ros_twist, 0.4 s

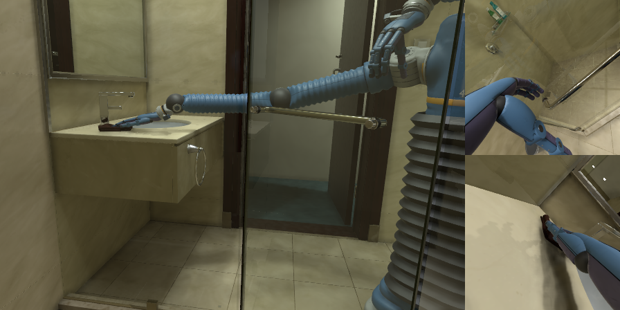R 869 -961 727, 26 -19 -95, 76 -57 32, 31, tips 62 120 84, 26 161 111, 3 173 117, -19 162 112. L 534 -44 1017, 0 0 -100, -100 0 0, 116, tips 15 27 139, 23 -111 142, 6 -111 142, -10 -112 137. Camera 1354 409 976, -57 -79 -21, -81 58 2

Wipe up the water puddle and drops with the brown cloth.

right_twist: {linear: {x: 0.024, y: -0.118, z: 0.000}, angular: {x: 0.00, y: 0.00, z: 0.00}}
right_gripper: {position: 0.027}
right_thumb: {thumb_x: 0.000, thumb_y: 0.000, thumb_z: 0.000}
right_index: {index_x: 0.003, index_y: -0.001, index_z: 0.000}
right_middle: {middle_x: 0.004, middle_y: -0.002, middle_z: 0.001}
right_ring: {ring_x: 0.000, ring_y: 0.000, ring_z: 0.000}
left_twist: {linear: {x: 0.001, y: 0.001, z: 0.000}, angular: {x: 0.00, y: 0.00, z: 0.00}}
left_gripper: {position: 0.116}
left_thumb: {thumb_x: 0.000, thumb_y: 0.000, thumb_z: 0.000}
left_index: {index_x: 0.000, index_y: 0.000, index_z: 0.000}
left_middle: {middle_x: 0.000, middle_y: 0.000, middle_z: 0.000}
left_ring: {ring_x: 0.000, ring_y: 0.000, ring_z: 0.000}
